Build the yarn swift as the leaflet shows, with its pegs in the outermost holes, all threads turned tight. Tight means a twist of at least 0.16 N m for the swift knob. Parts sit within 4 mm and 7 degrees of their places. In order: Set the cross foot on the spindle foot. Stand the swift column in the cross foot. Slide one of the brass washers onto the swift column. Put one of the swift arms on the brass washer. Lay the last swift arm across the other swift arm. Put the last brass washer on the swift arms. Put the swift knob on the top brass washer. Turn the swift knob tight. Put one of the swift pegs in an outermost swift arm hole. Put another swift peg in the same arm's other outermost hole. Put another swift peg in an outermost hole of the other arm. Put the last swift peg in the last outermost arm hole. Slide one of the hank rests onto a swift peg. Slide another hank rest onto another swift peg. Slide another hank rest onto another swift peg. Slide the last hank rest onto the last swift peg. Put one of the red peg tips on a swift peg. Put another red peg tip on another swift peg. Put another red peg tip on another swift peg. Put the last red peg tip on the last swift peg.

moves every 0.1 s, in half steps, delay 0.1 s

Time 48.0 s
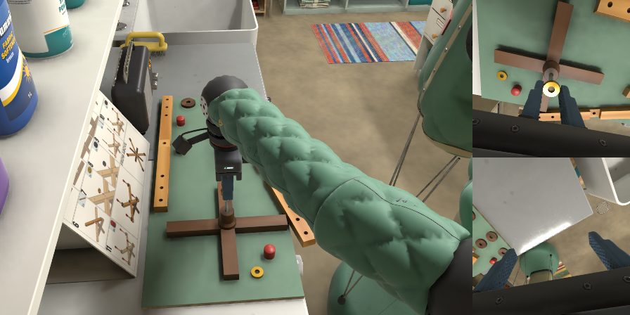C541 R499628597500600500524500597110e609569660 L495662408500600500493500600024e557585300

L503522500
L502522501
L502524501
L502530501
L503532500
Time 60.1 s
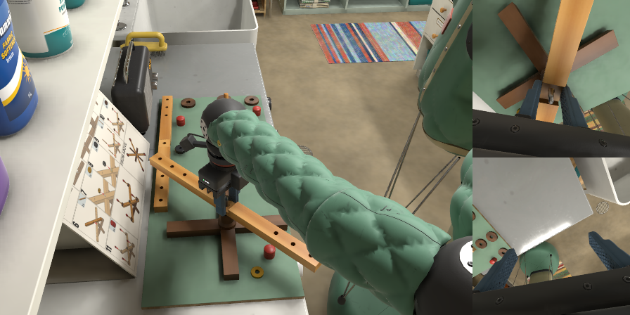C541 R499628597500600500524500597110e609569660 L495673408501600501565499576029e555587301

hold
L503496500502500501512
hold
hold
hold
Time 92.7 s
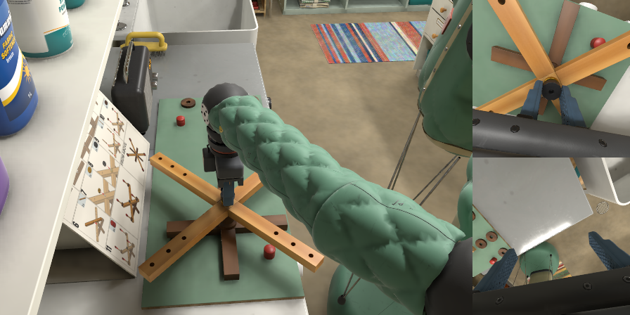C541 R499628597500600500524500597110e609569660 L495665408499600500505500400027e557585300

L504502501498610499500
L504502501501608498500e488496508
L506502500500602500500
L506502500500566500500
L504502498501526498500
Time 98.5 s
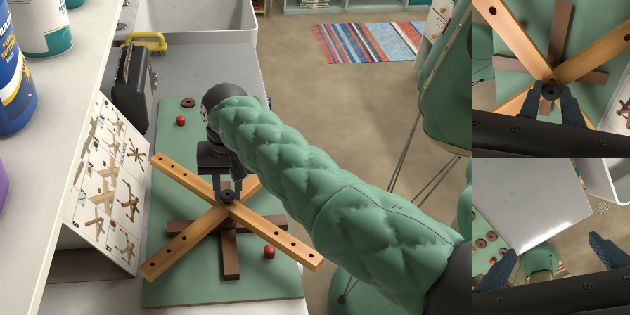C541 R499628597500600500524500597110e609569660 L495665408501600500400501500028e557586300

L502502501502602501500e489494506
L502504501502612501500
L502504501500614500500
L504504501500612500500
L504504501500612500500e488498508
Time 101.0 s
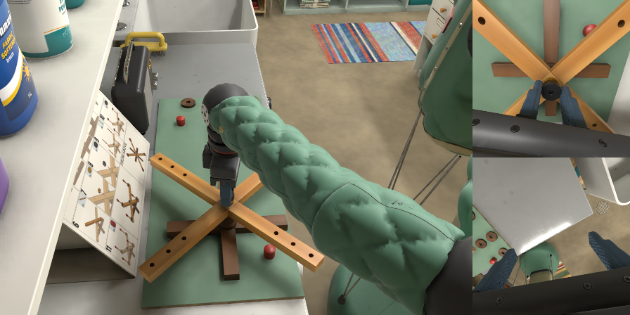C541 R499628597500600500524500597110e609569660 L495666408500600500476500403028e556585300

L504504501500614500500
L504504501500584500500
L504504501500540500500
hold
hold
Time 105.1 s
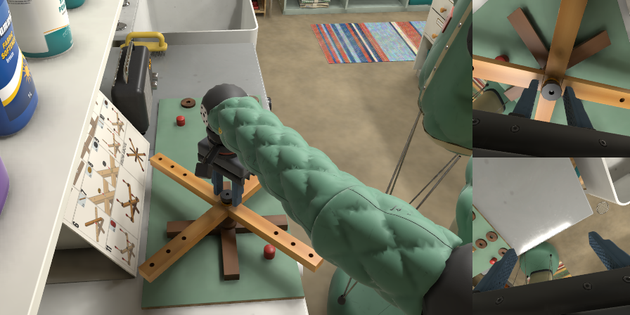C541 R499628597500600500524500597110e609568660 L495666408500600500418500558039e557587300

L502496501499394502500
L503498503500430500500
L504498501500470500500
hold
L502496501502500501461
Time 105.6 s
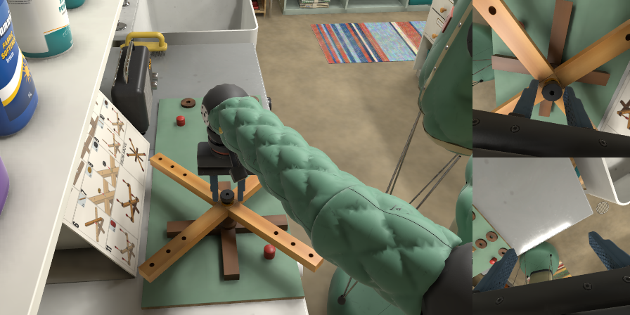C541 R499628597500600500524500597110e609568660 L495666408500600500400500499039e557587300

hold
hold
hold
L503496500500506500500
L503498500500540500500
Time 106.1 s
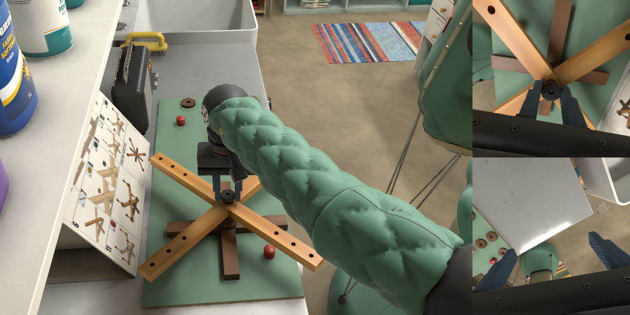C541 R499628597500600500524500597110e609568660 L495666408500600500400500499028e557587300

L503500500499582502500e485494511
L503500500499606502500
L502502501500614500500
L502502501500612500500
L503502500500614500500e485496511
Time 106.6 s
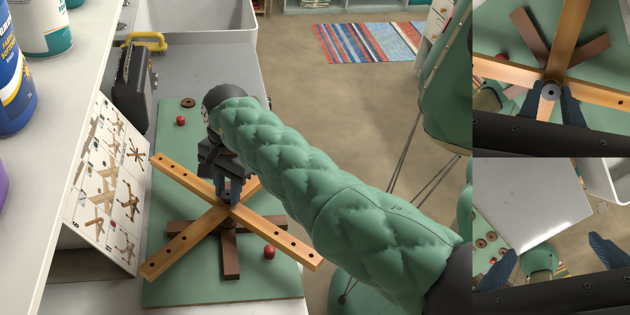C541 R499628597500600500524500597110e609568660 L495666408500600500429500571028e557587300

L503502500500612500500
L503502500500614500500
L503502500502614501500e489498509
L503502500502612501500
L504502501500612500500
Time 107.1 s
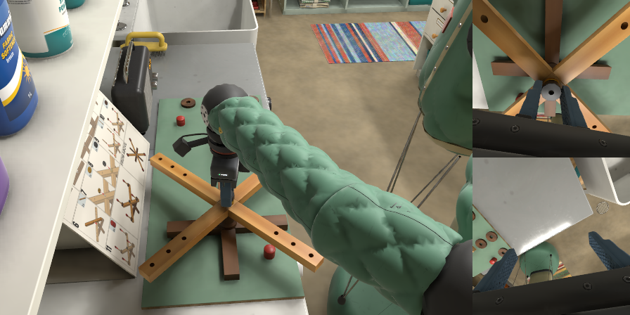C541 R499628597500600500524500597110e609569660 L495666408500600500521500598028e556587300

L504502501500614500500e486498509
L503502503501612498500
L504502501501614498500
L504502501500614500500e486494509
L504502501500614500500
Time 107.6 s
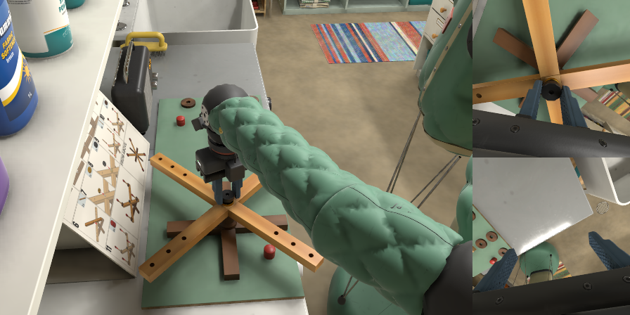C541 R499628597500600500524500597110e609569660 L495666408500600500594500534028e557587300

L504502501501614498500
L504504501501612498500
L504504501500612500500e485496511
L504504501500612500500
L504504501498614499500
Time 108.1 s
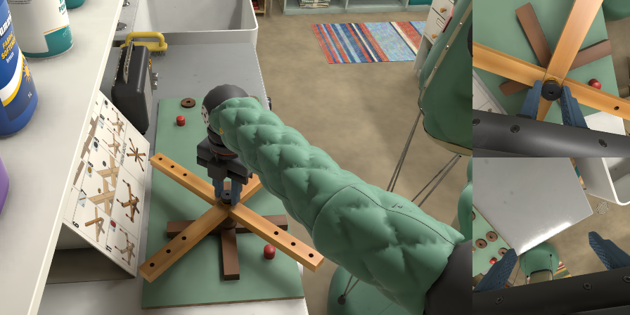C541 R499628597500600500524500597110e609568660 L495666408499600500578501438028e557586300

L504504501498612499500
L504504501500612500500e486494509
L504504501500614500500
L504504501498612499500
L504504501498614499500
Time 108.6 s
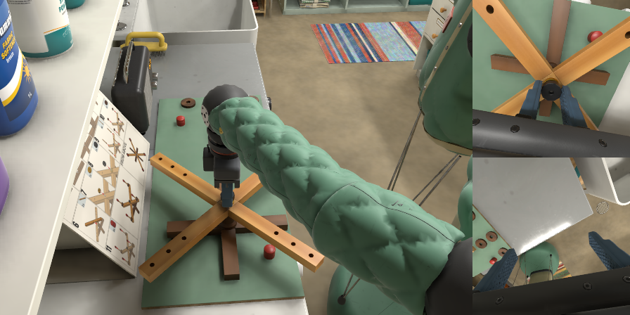C541 R499628597500600500524500597110e609568660 L495666408500600500490500401028e557585300

L504504501500614500500e485496511
L504504501500610500500
L504504501500572500500
L503504500500532500500
hold
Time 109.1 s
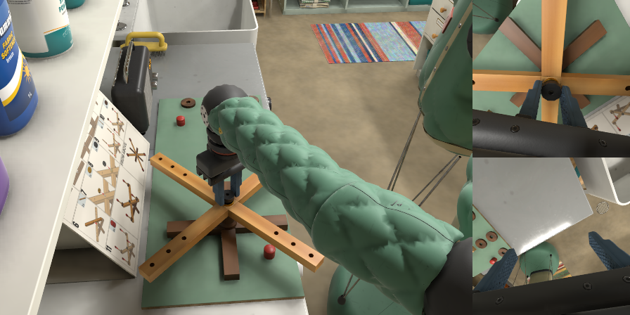C541 R499628597500600500524500597110e609569660 L495666408500600500420500440028e557586300

hold
L503498500
hold
hold
hold
L502498501500500500510
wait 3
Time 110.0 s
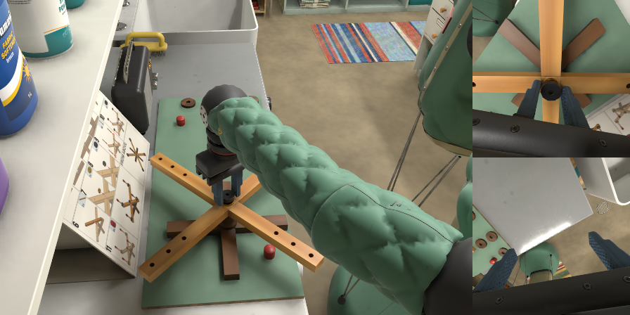C541 R499628597500600500524500597110e609569660 L495666408500600501419501441039e556586300

L503496500
L503498500499470502500
L504500501499430502500
L504500501500404500500
L504496501500394500500e488496508
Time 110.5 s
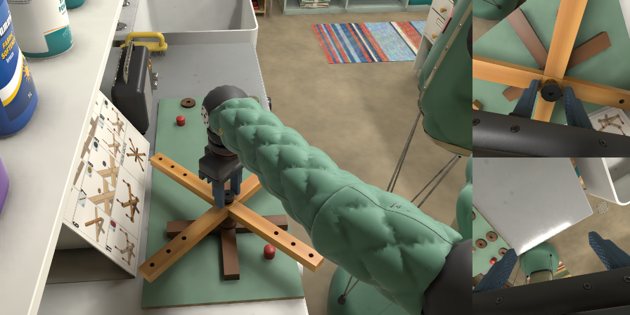C541 R499628597500600500524500597110e609569660 L495667408500600500442500419038e557586300

L503496500500388500500
L502494501500388500500
L502494501500390500500e486498509
L502496501500390500500
L502496501500388500500
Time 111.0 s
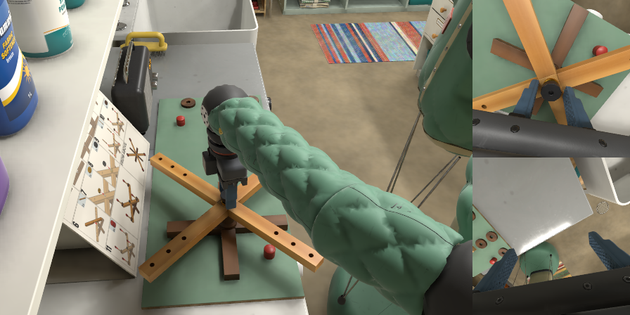C541 R499628597500600500524500597110e609569660 L495666408500600500536500407038e557586300

L503496500500386500500e488496508
L504498501500388500500
L504498501500388500500
L503498500500388500500e488498508
L502496501500388500500
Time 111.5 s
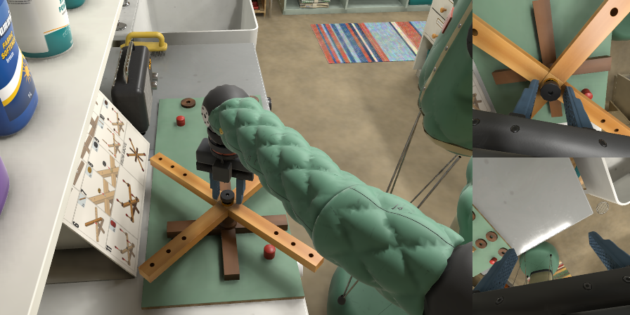C541 R499628597500600500524500597110e609569660 L495666408500600500598500481038e557587300

L502496501500386500500
L504498501500386500500
L502496501500386500500e485498511
L502498501500386500500
L502496501500388500500
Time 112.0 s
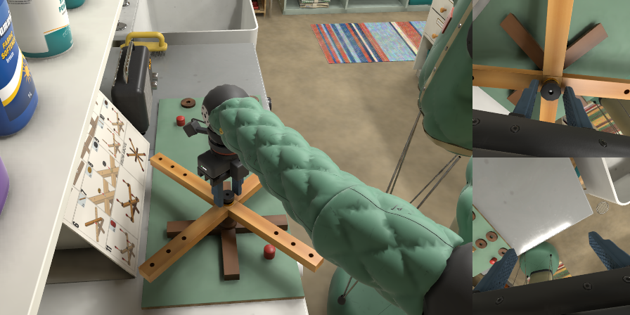C541 R499628597500600500524500597110e609569660 L495666408500600500567500574038e557587300

L503496500500390500500e488496508
L503496500500390500500
L503498500500390500500
L504498501500386500500
L502496501500386500500e486498509
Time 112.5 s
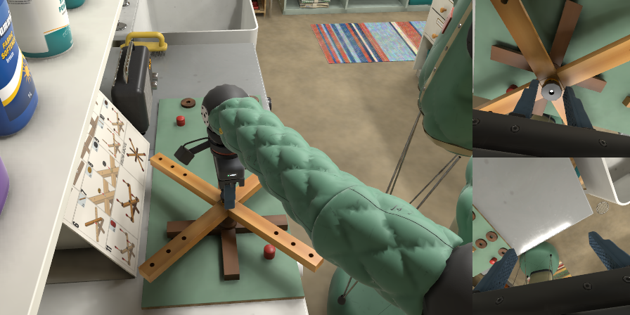C541 R499628597500600500524500597110e609569660 L495666408500600500484500599038e557587300

L502498501500388500500
L502496501500388500500
L504496501500388500500e488498508
L503498500500388500500
L503498500499410502500
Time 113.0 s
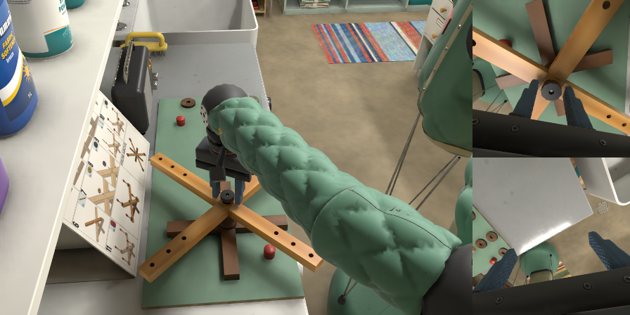C541 R499628597500600500524500597110e609569660 L495666408500600500408500539038e557588300

L503498500499454502500
hold
hold
L502496501500500500461
hold
hold
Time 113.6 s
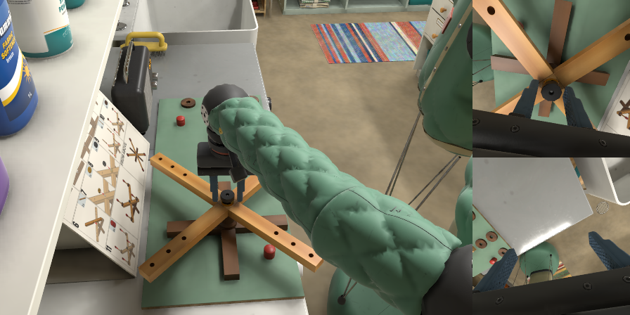C541 R499628597500600500524500597110e609569660 L495666408500600500400500499038e557588300

L504498501
hold
hold
L503498500500524500500
L503500500500568500500e488494508
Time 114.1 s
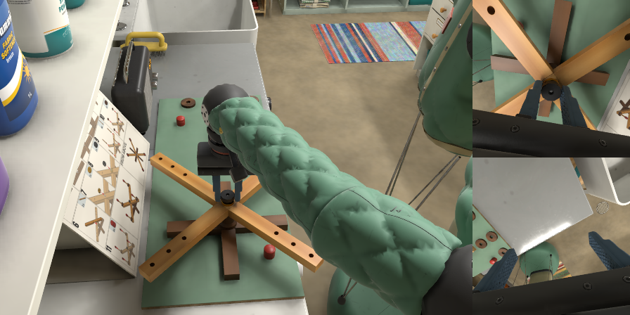C541 R499628597500600500524500597110e609569660 L495666408500600500400500500028e557588300

L503502500500600500500
L503504500500612500500
L504504501500612500500e488496508
L503504500500612500500
L503504500501612498500
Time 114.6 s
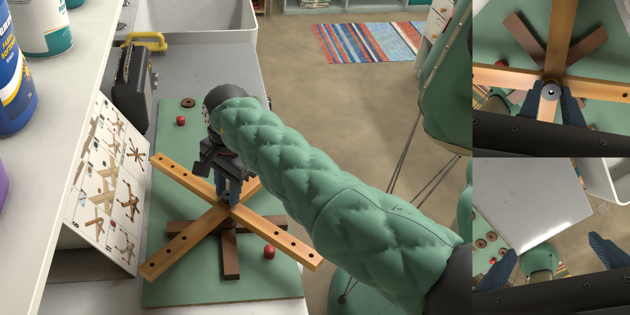C541 R499628597500600500524500597110e609569660 L495666408499600500438500578028e557587300

L503504500500614497500
L504504501500614500500e485496511
L504504501500614500500
L504504501500614500500
L503504500498612499500e486496507
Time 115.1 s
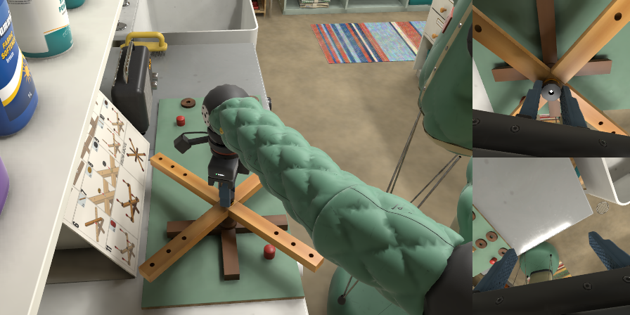C541 R499628597500600500524500597110e609569660 L495666408499600500534500594028e557587300

L503504500498610499500
L504504501500612500500
L504504501500614500500
L503504500498614499500e484498512
L503504500498614499500
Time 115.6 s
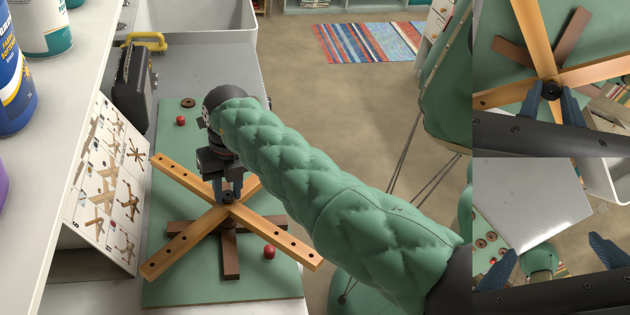C541 R499628597500600500524500597110e609568660 L495666408500600500597500523028e557587300

L504504501500612500500e485492511
L504504501500612500500
L503504500500612500500
L503504500500612500500
L503504500500612500500e486498509
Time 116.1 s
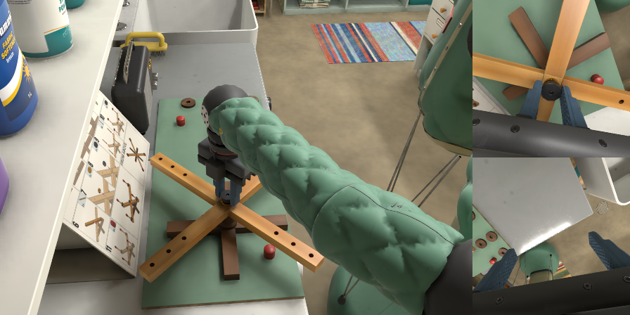C541 R499628597500600500524500597110e609569660 L495666408500600500571500429028e557586300

L504504501500612500500
L504504501500614500500
L504504501500614500500e485500511
L503504500500612500500
L503504500500614500500
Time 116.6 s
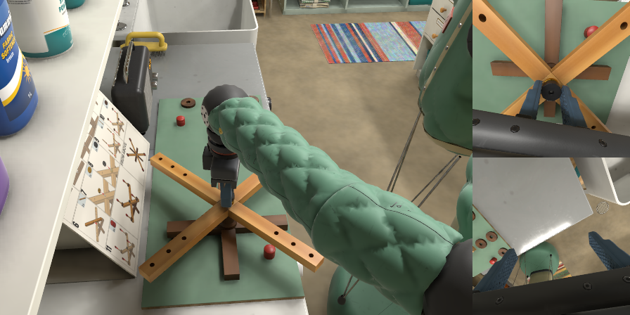C541 R499628597500600500524500597110e609569660 L495666408500600500478500402028e556586300

L503504500500612500500e485494511
L504504501500588500500
L504504501500544500500
L503504500500514500500
hold
